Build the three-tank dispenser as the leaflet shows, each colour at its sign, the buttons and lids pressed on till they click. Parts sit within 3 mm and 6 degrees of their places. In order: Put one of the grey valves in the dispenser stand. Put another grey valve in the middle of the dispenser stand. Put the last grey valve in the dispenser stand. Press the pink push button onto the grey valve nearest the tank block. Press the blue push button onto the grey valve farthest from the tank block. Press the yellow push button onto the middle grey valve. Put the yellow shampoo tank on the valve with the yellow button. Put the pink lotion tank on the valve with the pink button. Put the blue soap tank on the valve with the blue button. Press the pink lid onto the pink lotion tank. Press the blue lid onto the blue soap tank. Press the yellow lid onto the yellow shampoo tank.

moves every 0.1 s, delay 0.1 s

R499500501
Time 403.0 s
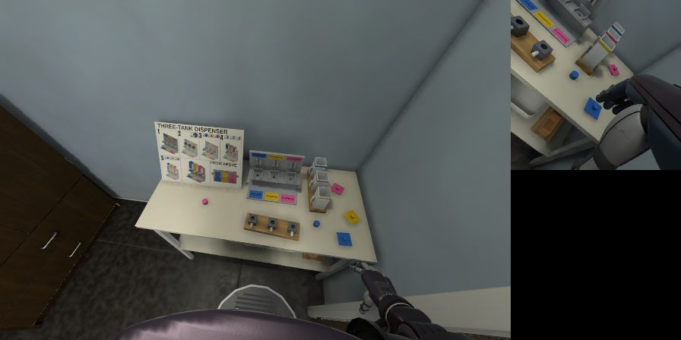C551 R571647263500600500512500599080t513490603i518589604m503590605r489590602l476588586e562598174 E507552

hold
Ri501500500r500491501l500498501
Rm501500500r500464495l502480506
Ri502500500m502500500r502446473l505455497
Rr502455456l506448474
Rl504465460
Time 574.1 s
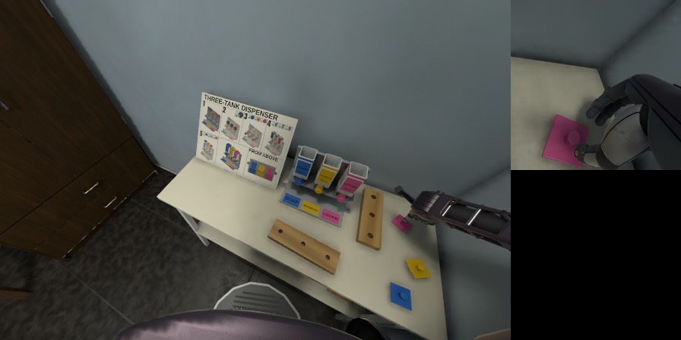C551 R637653314501600501596499529029t513518604i520560605m505560605r492534555l482533550e614563256 E507552

R501516501
R500514501500500500500
R499511499
R499507499
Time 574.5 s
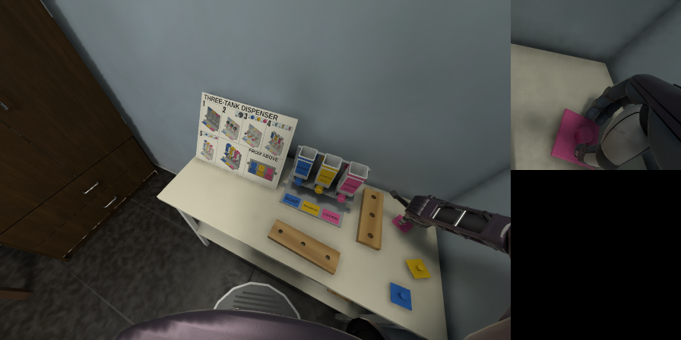C551 R638659314501600500596499529029t513518604i520560605m505560605r492534555l482533550e612567259 E507552

R499505499
hold
hold
hold
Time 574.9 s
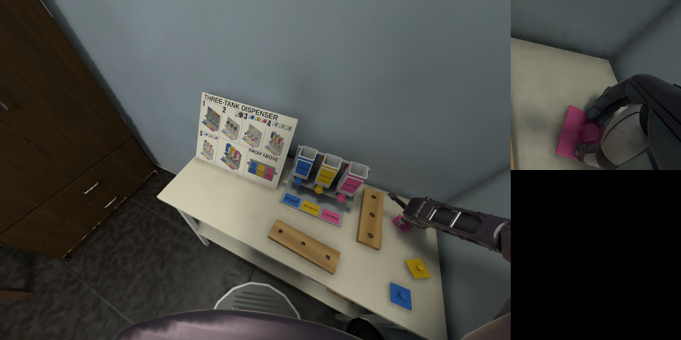C551 R638661314501600500596499529029t513518604i520560605m505560605r492534555l482533550e611568260 E507552

Rt500505500i500495500m500495500
hold
Ri500495500m500495500
Rt500504500i500495500m500495500
Rt500503500i500495500m500495500
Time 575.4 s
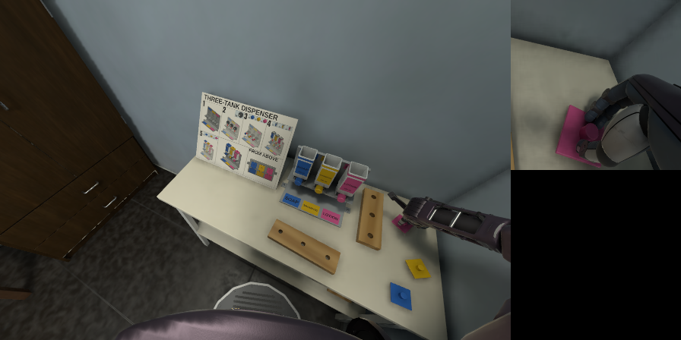C551 R638661314501600500596499529020t513523604i520555605m505555605r492534555l482533550e611568260 E507552

Rt500503500i500495500m500495500
Rt500503500i500494500m500495500
Rt500504500i500494500m500495500
Rt500499500m500500499
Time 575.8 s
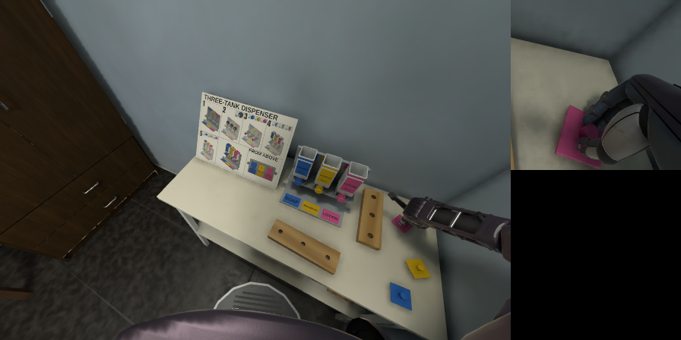C551 R638661314501600500596499529012t513525605i520550606m505550606r492534555l482533550e611568260 E507552

Rt500506498i499497498m500498498l500500499
Rt501513496i499496497m500495497r500500498l500500498
Ri499497498
R499498500i499496499r500500497l501500498
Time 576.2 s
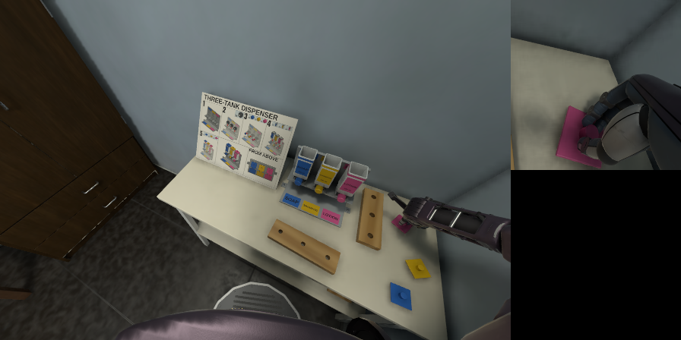C551 R638661314501600500596499529010t513526604i520549605m506550605r492534554l482533549e611568260 E507552

R499496500i499495498l501500498
R499492500t501510497r500500498
R499488499r500500498l500500498
R499485499
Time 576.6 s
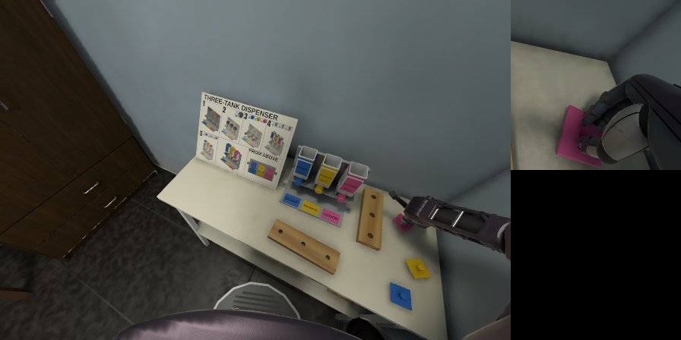C551 R638659314501600500596499529010t513527604i520548605m506550605r492533552l483533547e612568260 E507552

R499484499i499495499r500500498l500500498
R499486500
Rr500500498l500500498
hold
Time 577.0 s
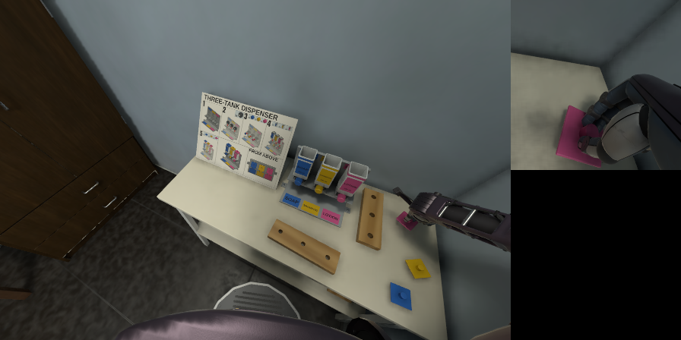C551 R638654314501600500596499529010t513527604i520549605m506550605r492533550l482533545e613565257 E507552

hold
hold
R501488503500498500500r499501499l500501499
R504476507500497500500e503488496
R507463512500496500500e504483495
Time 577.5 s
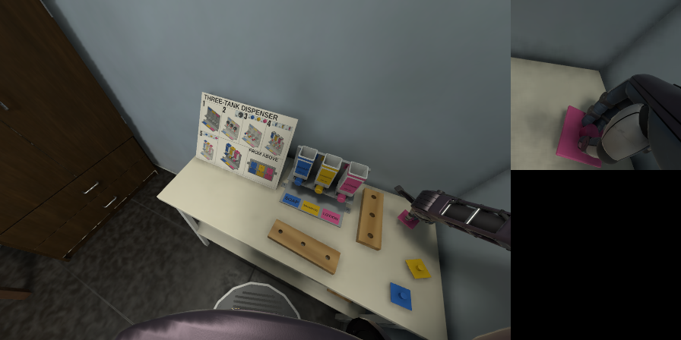C551 R638651315501600500595499531010t513527604i520548605m506550605r492534548l482534544e614564256 E507552

R509456515499496500500
R510451515499496500500r500501499l500501499
R510449514500497500500
R510448511500497500500
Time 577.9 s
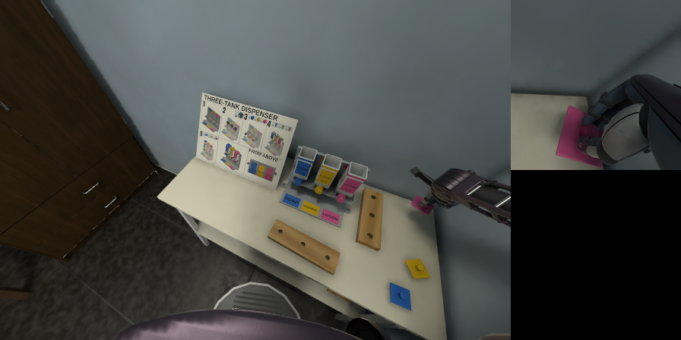C551 R643633321501600499593500536010t513527604i520548605m506550605r491535547l482535543e615557254 E507552

R509446509500497500500
R509446506500497499500
R507449504501497499500
R506458502
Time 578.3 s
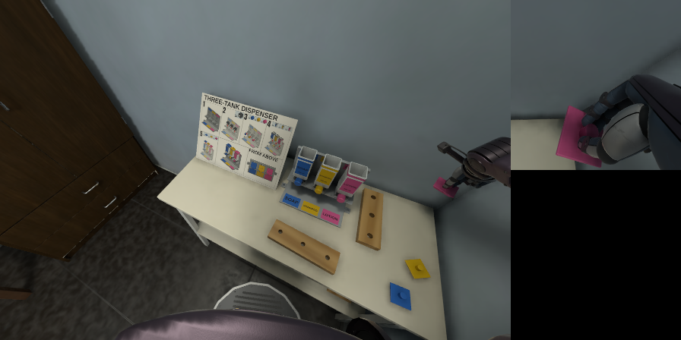C551 R647611325501600500592499540010t513527604i520548605m506550605r491535547l482535542e617552250 E507552

R503469500500498500500t502511497i499494498m499494498r500501500e500491497
R502482500t502513496e500493498
Rt502511497i499495498
R499499500500500499500m500495498
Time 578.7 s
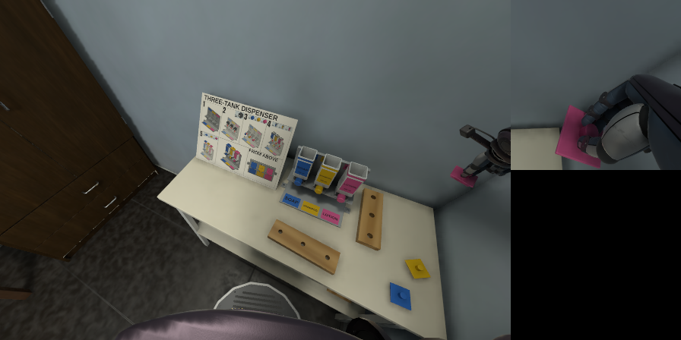C551 R649601325501600500591499542010t514527604i521548605m505550605r492536547l482535542e617548248 E507552

Rt501510497i498495498
hold
B500501500
B503507500
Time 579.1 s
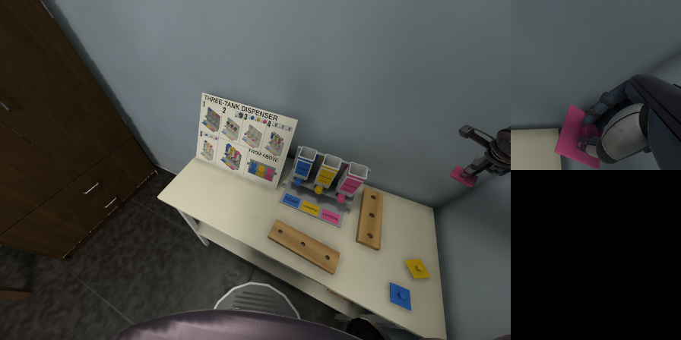C551 R649601325502600500591499542010t514527604i520549605m505550605r492536547l482535542e617548248 E507552

B507519500
B512533500
B516544500
B519553501
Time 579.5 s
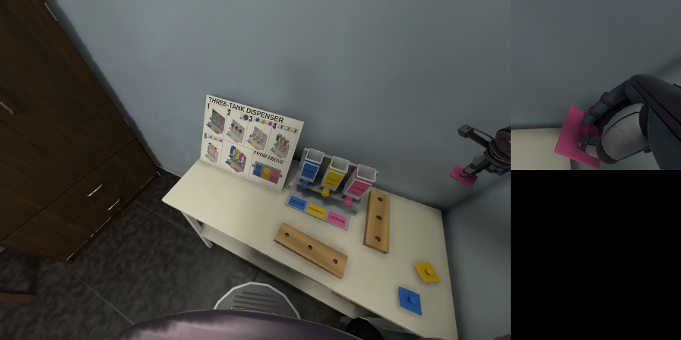C551 R647601326501600500591499542010t514527604i520549605m505550605r492536547l482535542e618548247 E507552

B521558501
B521559501
B521558500
Rt499511497 B519552500
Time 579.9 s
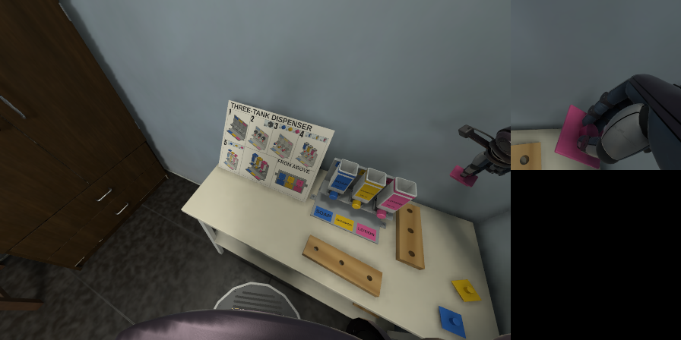C551 R648601325502600500591498542010t514527604i520549605m505550605r492536547l482535542e620548246 E507552

B515542500
B511529500
B506516500
hold
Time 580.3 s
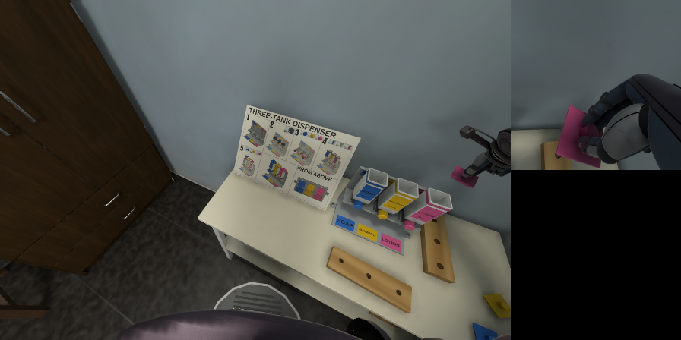C551 R649601325502600500591498542010t513527604i520549605m505550605r492536547l482535542e619548247 E507552

hold
hold
hold
hold
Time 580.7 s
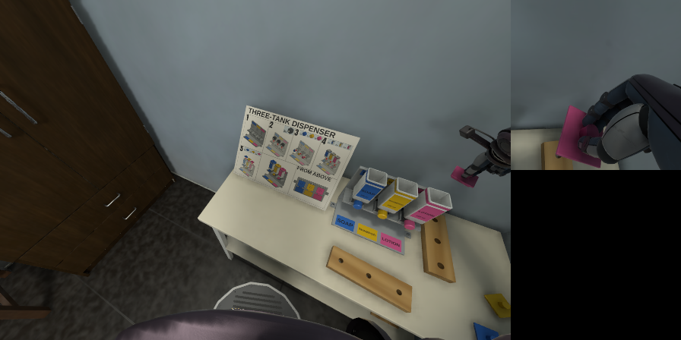C551 R649601325501600500591499542010t513527604i520549605m505550605r492536547l482535542e616548248 E507552

hold
hold
hold
hold
